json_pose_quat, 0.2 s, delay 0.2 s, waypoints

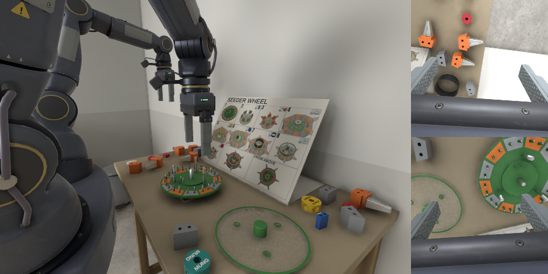R 376 -78 173, 0 0 -100, 12 99 0, 110. L 450 379 263, -1 0 -100, -11 99 0, 110. Base. Camera 175 -487 300, 47 85 -24, 87 -49 -2
{"right": {"position": [0.376, -0.078, 0.173], "rotation": [0.000, 0.060, 0.998, -0.001], "gripper": 0.110}, "left": {"position": [0.450, 0.379, 0.263], "rotation": [0.004, 0.053, -0.999, 0.002], "gripper": 0.110}, "base": [0.000, 0.000, 0.000]}

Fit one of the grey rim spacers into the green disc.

{"right": {"position": [0.319, -0.161, 0.093], "rotation": [0.001, 0.113, 0.994, 0.000], "gripper": 0.045}, "left": {"position": [0.535, 0.389, 0.183], "rotation": [-0.001, 0.109, -0.994, 0.002], "gripper": 0.070}}
